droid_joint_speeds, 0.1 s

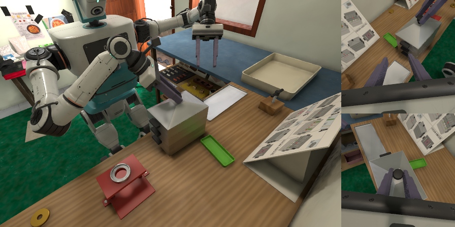R joints 76 18 -53 105 -114 88 22, 507 50 219, 39 51 -76, 80 -60 0, 29. L joints 87 84 -62 115 -68 68 -15, 464 274 252, 47 -53 -71, -75 -66 0, 60. Torso joints 267. Base. Camera 858 -307 600, -54 49 -68, 69 72 -3

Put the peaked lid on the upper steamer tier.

[-0.02, 0.00, -0.01, -0.01, -0.02, -0.03, -0.01, 0.53, 0.00, -0.01, 0.00, -0.01, 0.00, 0.00, 0.00, 0.53, 0.000, 0.000, 0.000, 0.00]
